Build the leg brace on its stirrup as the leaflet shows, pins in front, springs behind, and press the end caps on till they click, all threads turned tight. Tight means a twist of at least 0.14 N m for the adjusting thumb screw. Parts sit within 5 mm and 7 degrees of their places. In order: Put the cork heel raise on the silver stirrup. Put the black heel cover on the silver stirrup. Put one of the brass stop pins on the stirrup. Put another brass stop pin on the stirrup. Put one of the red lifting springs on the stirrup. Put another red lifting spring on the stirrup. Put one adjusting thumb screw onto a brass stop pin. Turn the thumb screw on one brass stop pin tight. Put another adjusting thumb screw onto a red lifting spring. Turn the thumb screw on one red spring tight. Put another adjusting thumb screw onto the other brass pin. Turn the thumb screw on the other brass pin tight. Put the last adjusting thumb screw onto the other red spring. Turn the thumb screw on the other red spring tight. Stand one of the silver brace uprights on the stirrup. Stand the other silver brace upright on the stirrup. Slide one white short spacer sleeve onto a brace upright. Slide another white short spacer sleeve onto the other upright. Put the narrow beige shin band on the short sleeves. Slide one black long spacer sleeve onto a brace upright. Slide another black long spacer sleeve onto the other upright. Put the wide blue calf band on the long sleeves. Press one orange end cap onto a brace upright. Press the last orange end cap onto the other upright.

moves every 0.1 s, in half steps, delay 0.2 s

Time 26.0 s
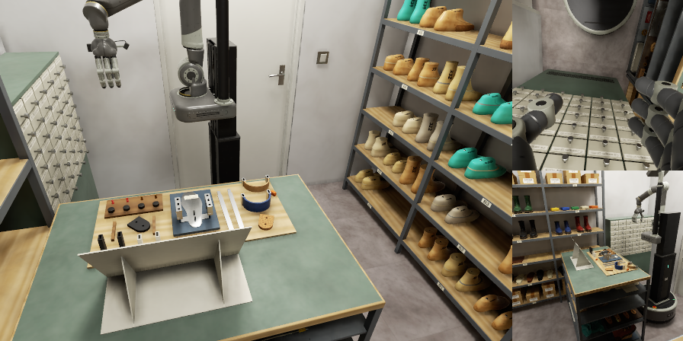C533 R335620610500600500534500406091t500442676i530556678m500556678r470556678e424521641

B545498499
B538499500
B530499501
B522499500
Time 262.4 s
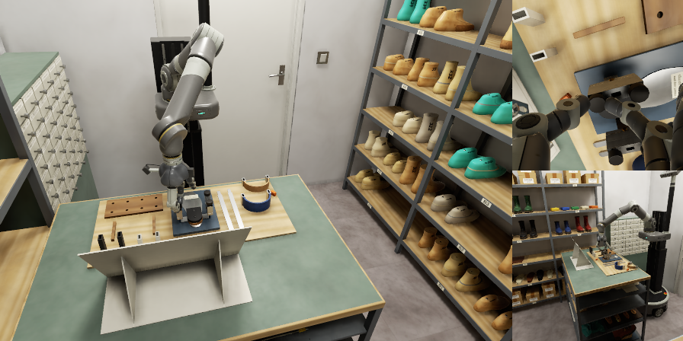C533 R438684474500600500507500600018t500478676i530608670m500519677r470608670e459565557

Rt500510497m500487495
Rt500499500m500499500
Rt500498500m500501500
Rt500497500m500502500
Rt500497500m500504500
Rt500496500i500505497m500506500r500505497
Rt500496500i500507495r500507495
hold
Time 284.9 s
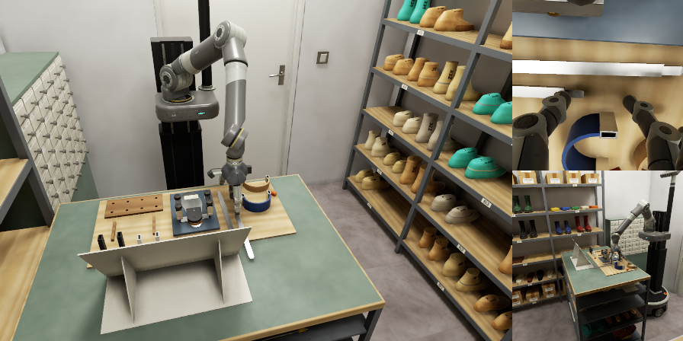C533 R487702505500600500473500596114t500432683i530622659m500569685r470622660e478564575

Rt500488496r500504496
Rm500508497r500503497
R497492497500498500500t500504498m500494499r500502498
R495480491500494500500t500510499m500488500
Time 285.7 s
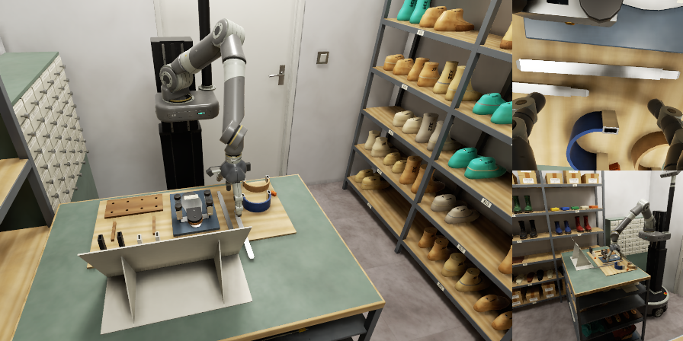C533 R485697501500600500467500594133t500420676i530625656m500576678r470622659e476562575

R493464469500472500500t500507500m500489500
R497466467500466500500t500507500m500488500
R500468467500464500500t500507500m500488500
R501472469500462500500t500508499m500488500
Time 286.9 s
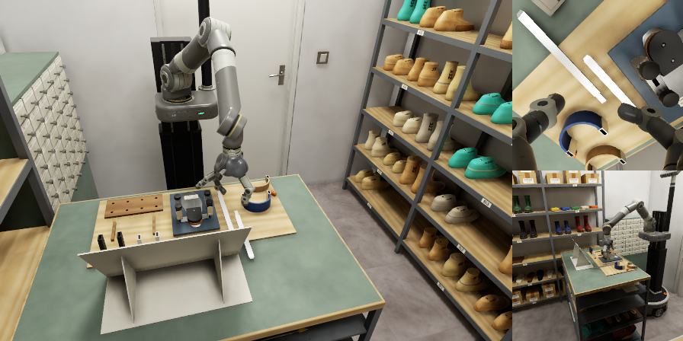C533 R486679481499600500408500540062t500447676i530625656m500532661r470622659e464561564

R513500469499462499500t500512484m500495499
R518506470499462499500t500512487m500497500
R518514470500462500500t500509492
R520524471500462500500t500507497
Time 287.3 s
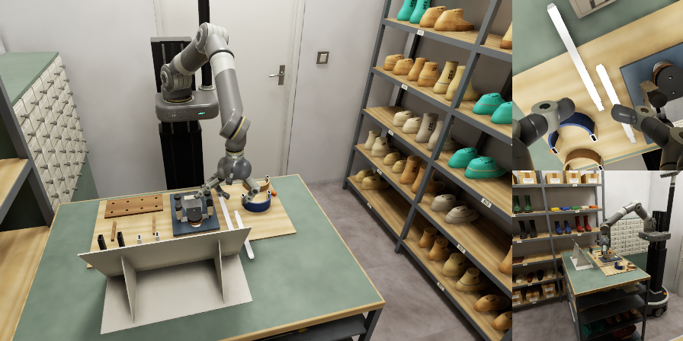C533 R489679474500600500401500511039t500463661i530625656m500525660r470622660e463565559

R521532475499466499500t500505500
R519538480499472499500t500505501
R518542484500478500500t500504501r500504496
R515546486500482500500
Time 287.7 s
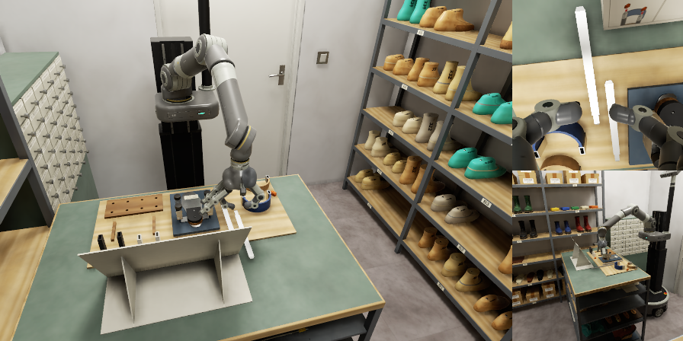C533 R493686469500600500401499485030t500471658i530625656m500524660r470622660e463574553

R510548490499486499500t500502500
R507548493499492499500
R506548495499496499500
R506548497
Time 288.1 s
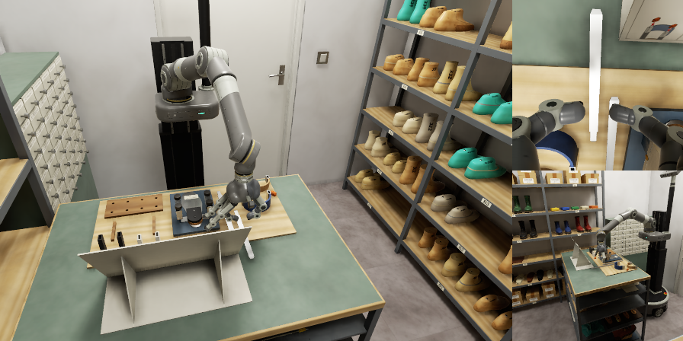C533 R496696467499600500403499474027t500473658i530625656m500524660r470622659e464583549

R504544499
R501538499
R500526500
R500510500
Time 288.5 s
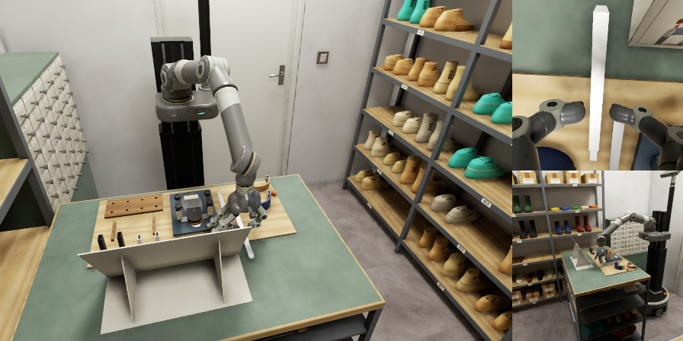C533 R497706466500600500404500473027t500474658i530625656m500524660r470622659e465590546

hold
hold
R499508499
R500518497
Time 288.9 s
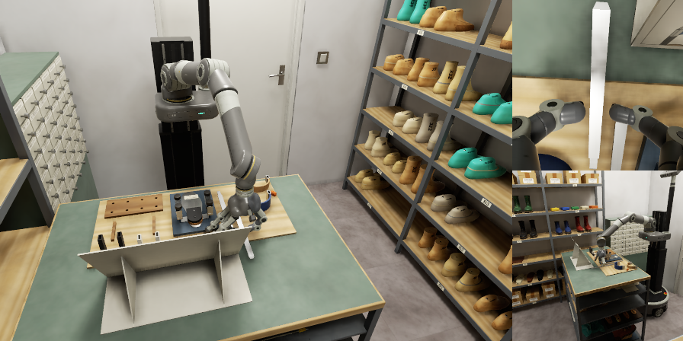C533 R497708466500600500404500473027t500474658i530625656m500524660r470622659e465590546

R499520499
R499518499
R500512500
R500504500
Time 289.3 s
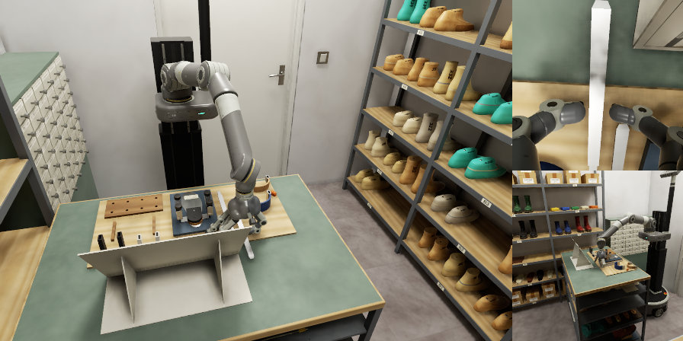C533 R497712466500600500404500473027t500474658i530625656m500524660r470622659e465593545

R500500500500498500500
Rt500503500m500496500r500503498
Rt500504500m500495500
Rt500504500
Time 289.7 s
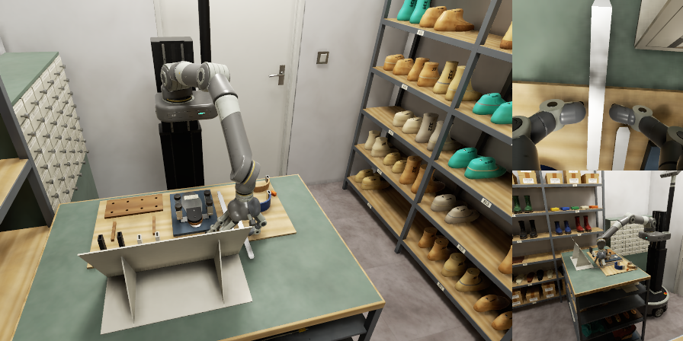C533 R497712466500600500404500472026t500474658i530625656m500524660r470622659e465594545

Rt500504500m500495500
Rm500495500
Rt500503500m500495500
Rt500504500m500495500
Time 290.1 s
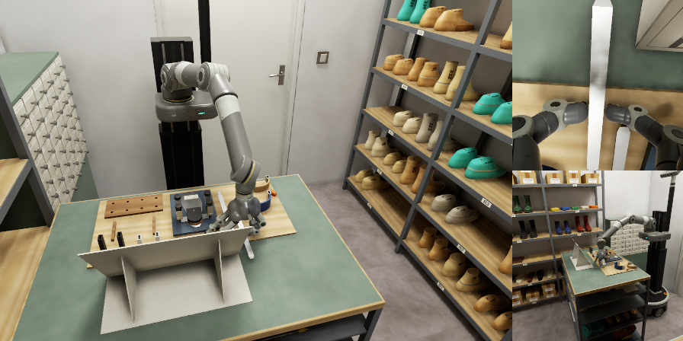C533 R497712466500600500404500472016t500478658i530625656m500517660r470624657e465594545

Rt500504500m500499500
Rt500500499m500499499
Rt500501498i500497503m500496497r500497503
Rt500502498i500493506m500494497r500493506
Rr500493506
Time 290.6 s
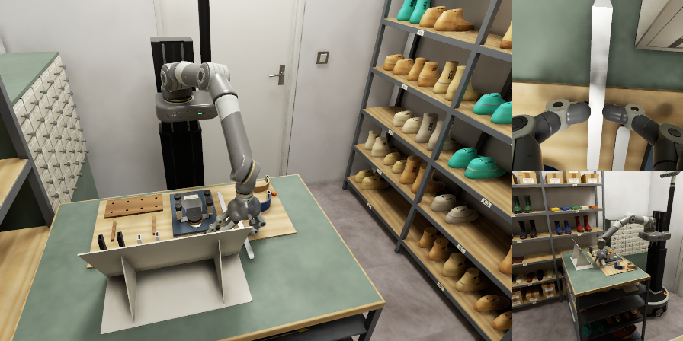C533 R497712466500600500404500472013t500479658i530625657m500515660r470624657e465594545

Ri500493506r500492506
Rt500503499i500492506m500496499r500492506
Ri500492506r500492506
R501500501i500494504r500492506
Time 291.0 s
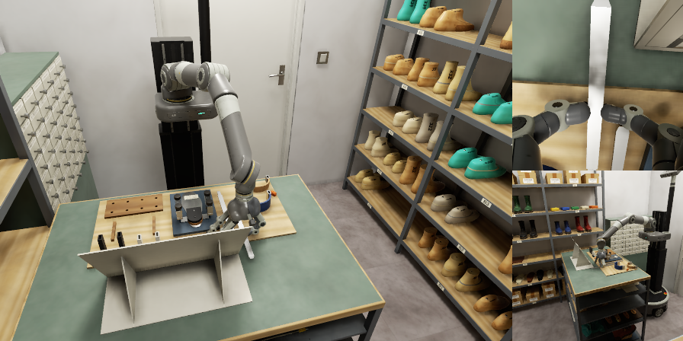C533 R497712466500600500404500472011t500479657i530617664m500514659r470618663e465594545

R501496501t500504499m500496499r500492505
R501486501m500494498r500494504
R501472501t500505498i500497502m500493497
R500454500499496499500t500505498i500497502m500492496r500497502
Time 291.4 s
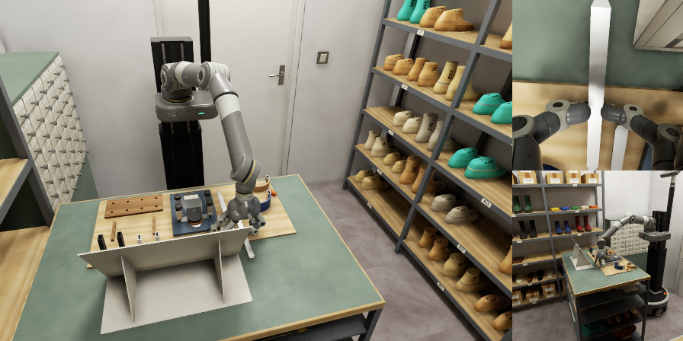C533 R497710466499600500404499472010t500480658i530612667m500514660r470611667e465593546

R500426500494488497500t500506497i500496502m500491495r500497502e484436515
R500402503489480494500t500507497m500490495r500496502
R497390506482466492500i500496502m500489494r500496502
R495392510476454489500t500508496i500496502r500496502
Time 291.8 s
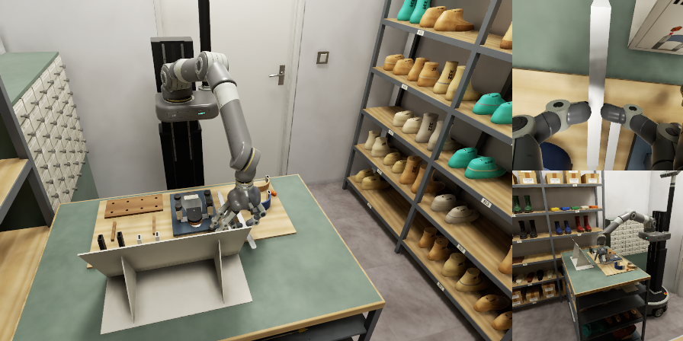C533 R497695466502600495407500464010t500480658i530607670m500514660r470607670e462579549

R495400510472444482500i500495503m500488493r500496502
R491412508473440476500t500509495i500495503m500487493r500495503
R490432507477446475500i500495503m500486492r500495503
R493446504483454475500i500495503r500495503
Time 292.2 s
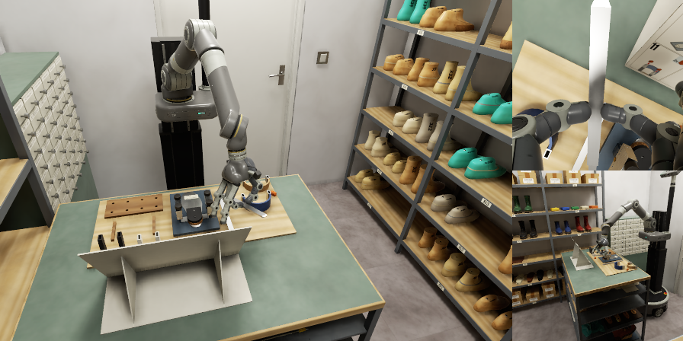C533 R496673467521596479429500430010t500480659i530603672m500514661r470603672e447555558

R496454504485458475500i500495502m500485492r500495502e408476495
R493456504487460471500e414486492
R491458505490462468500i500497501r500497501e417498487
R491460502491462467500e415508478
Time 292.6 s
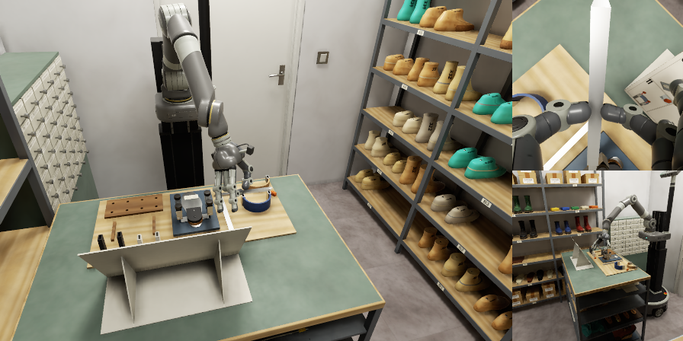C533 R496662469545586478457499410010t500480659i530596675m500513661r470596675e427548558

R493460504493462466500e408522471
R491458505493462463500e406536467
R486454508496460457500
R483448511501458450500
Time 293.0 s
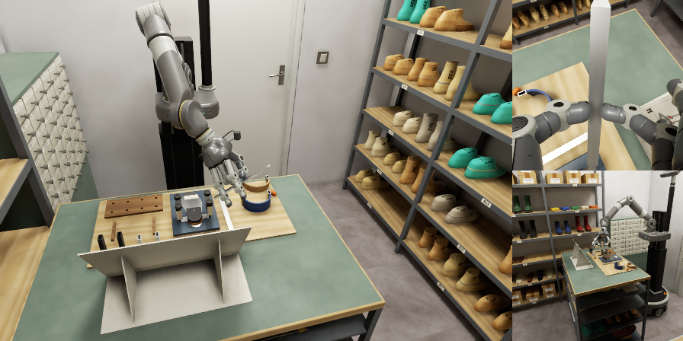C533 R494653471569571488484499401010t500480659i530595676m500513661r470595676e409551553

R475448515503462448500
R467452520508466447500
R454466529509470448500
R439486534512476451500
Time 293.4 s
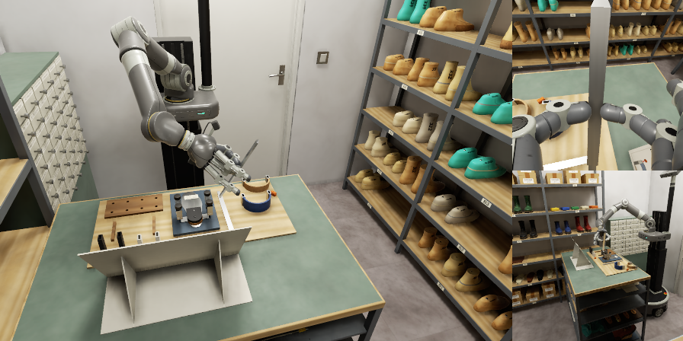C533 R490641475590543512513500401010t500480659i530595676m500513661r470595676e390565546

R426508535513484455500
R418526532511490462500
R420536528510494469500
R424540521508498479500
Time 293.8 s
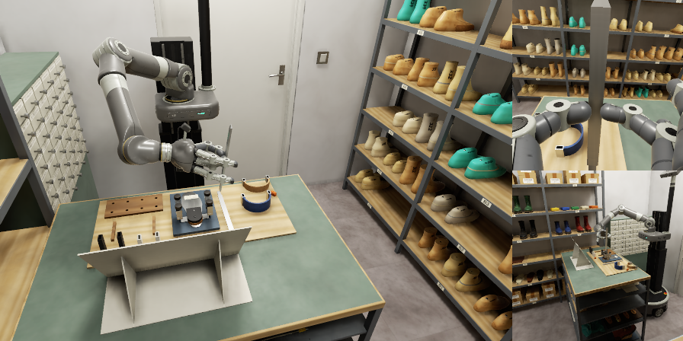C533 R475641483596512525525499403010t500480659i530595676m500513661r470595676e373581543

R444540513506500486500
R470536506
R489534500503498497500
R496530498
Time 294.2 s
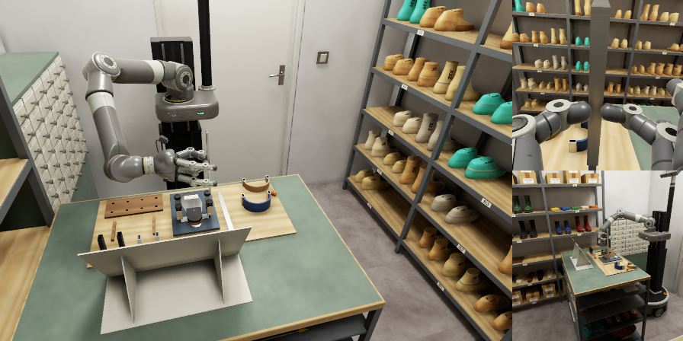C533 R463649487597501526526499403010t500480659i530595676m500513661r470595676e364592544

R499520501
hold
hold
hold
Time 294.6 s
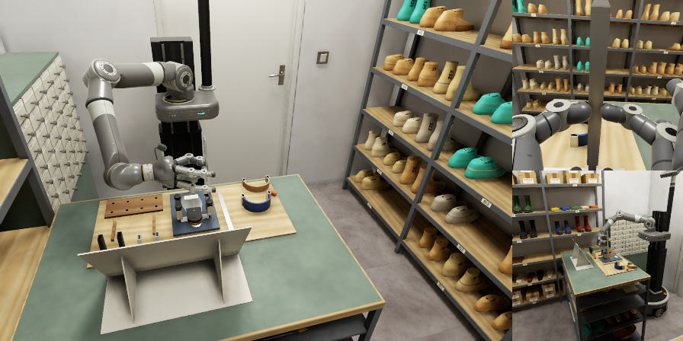C533 R463653487596500526526500404010t500480659i530595676m500513661r470595676e364596542

R499502499497500503500
R499504499497500506500
hold
hold
hold
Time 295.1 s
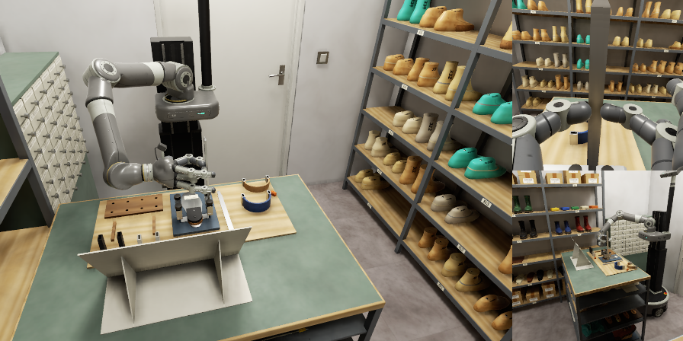C533 R462654487596503526526499404010t500480659i530595676m500513661r470595676e365595543

R500502500
R500506500501498499500
R500508500
R500508500
R499508501
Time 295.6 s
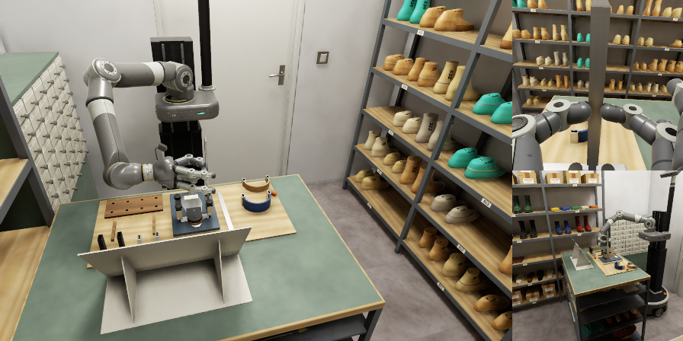C533 R462655486596502527527500404010t500480659i530595676m500513661r470595676e365596542

R499508501
R500504500
hold
hold
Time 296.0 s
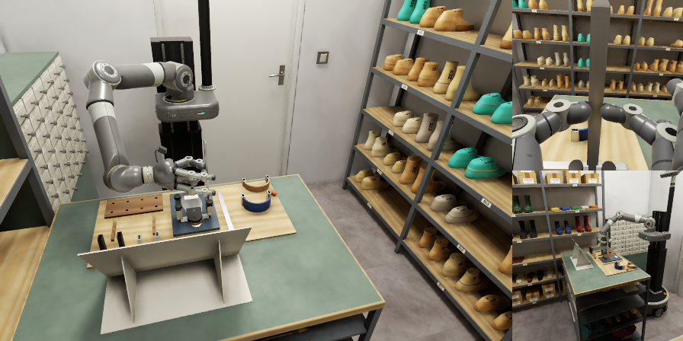C533 R462656487596502527527500404010t500480659i530595676m500513661r470595676e365597542

R500510500
R500522500
R500528500
R500526500
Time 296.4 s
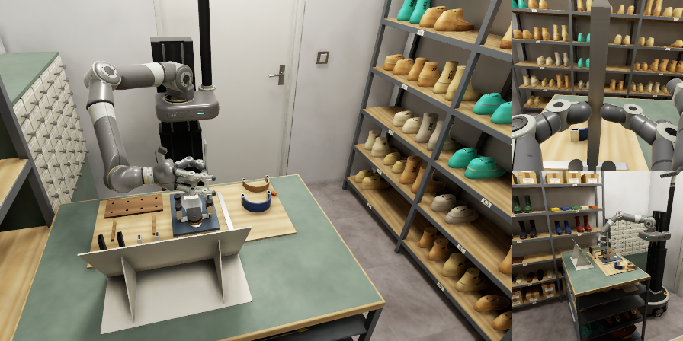C533 R462658487596502527527500404010t500480659i530595676m500513661r470595676e365599541

hold
R500504500
hold
hold
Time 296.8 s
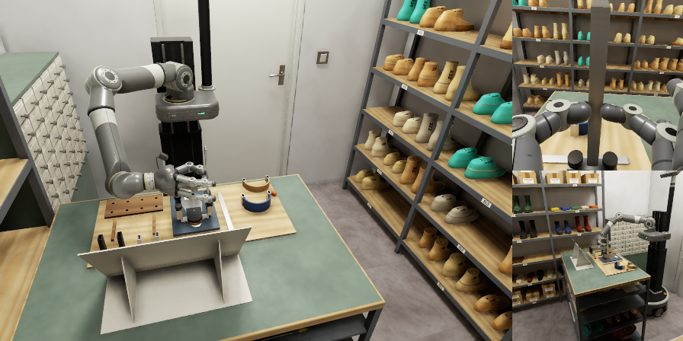C533 R462662486596502527527500404010t500480659i530595676m500513661r470595676e365602540

Rt500507496i500499500m500489494
Rt500502499i500499500m500496498
Rt500499500i500501500m500501500
Rt500498500i500501500m500502500
Rt500496500m500504500
Rt500493500i500506497m500509500r500507497
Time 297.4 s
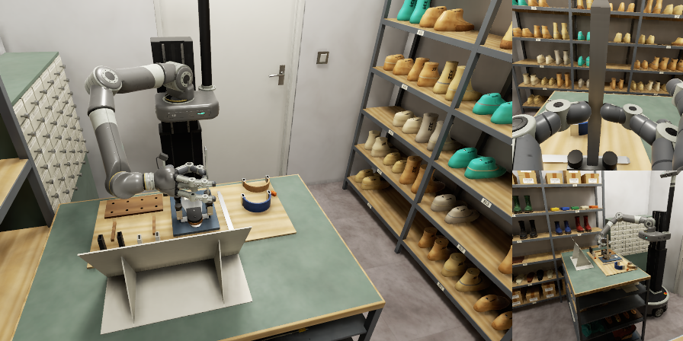C533 R462662486596502527527500404011t500480659i530596676m500514661r470595676e365602540

Rt500492500i500516491m500511500r500515492
Rt500495499i500520488m500509499r500517491
Ri500519487r500516490
Ri500515490r500515489
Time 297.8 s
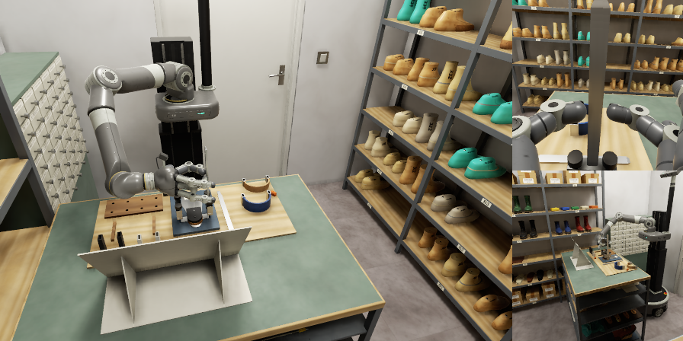C533 R462662486596502527527500404028t500473659i530608669m500524661r470608670e365602540

Rr500512491
Ri500506496
Rr500504496
Ri500502499
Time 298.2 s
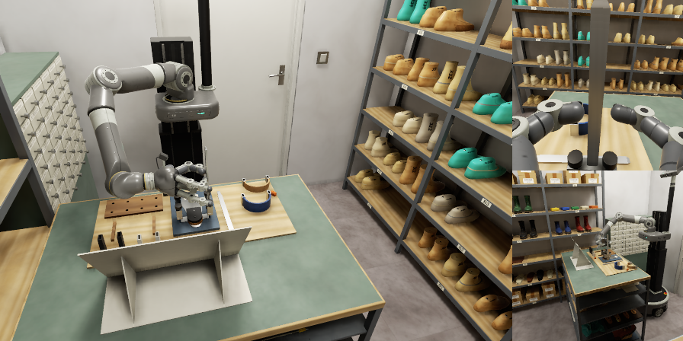C533 R462662486596502527527500404031t500472658i530623658m500526660r470623658e365602540

Rr500501499
hold
hold
Ri500502498e509490498
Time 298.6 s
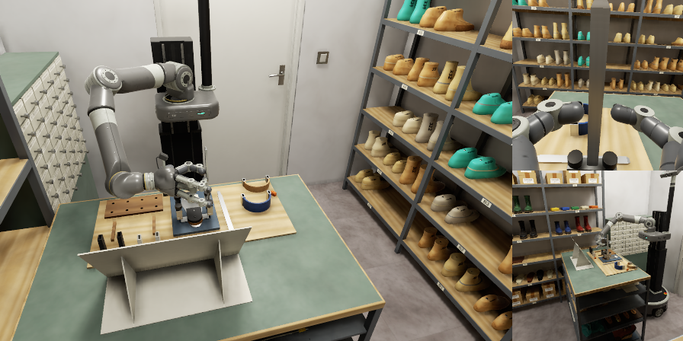C533 R462662486596502527527500404031t500472658i530623658m500526660r470625657e365602540

Ri500502498e524478491
Re536468489
Re542470486
Re543470488
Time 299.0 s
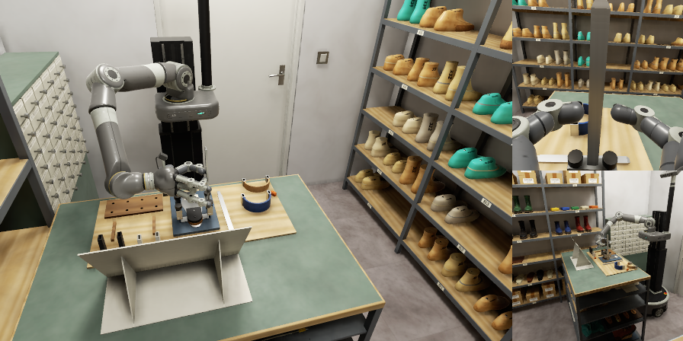C533 R462662486596502527527500404031t500472658i530623659m500526660r470625657e370597539

Ri500503497e543476488
Re546478488
Re546478490
Re546480490
